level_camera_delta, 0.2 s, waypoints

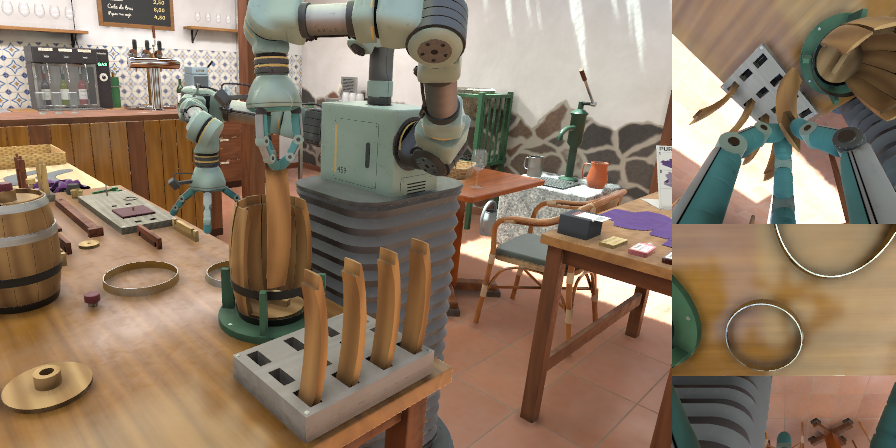R -315 396 1252, 1 100 0, -18 0 98, 142, tips 0 -108 127, 96 55 129, -95 55 129. L -100 166 892, 6 99 -10, -51 12 85, 3, tips 0 16 147, 5 -4 145, -5 -4 145. Base. Camera 545, 1 30 95, 100 -3 0

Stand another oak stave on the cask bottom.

R500500500t500499499i500500500m499500499 L478500525501549500512t500477487i477515481m522514482
